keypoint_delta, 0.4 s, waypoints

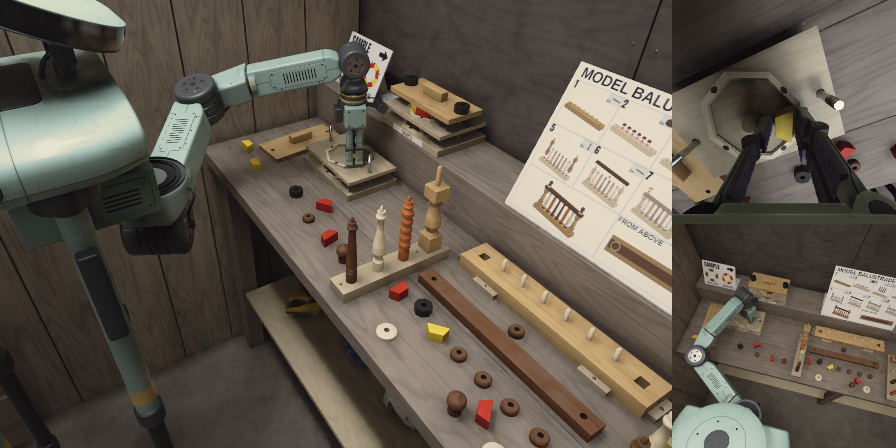R 41 681 1178, 0 100 0, 14 0 -99, 30. Base. Camera 763, 0 61 79, 100 0 0

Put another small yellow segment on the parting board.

R500485498501499496499499504 B500500500
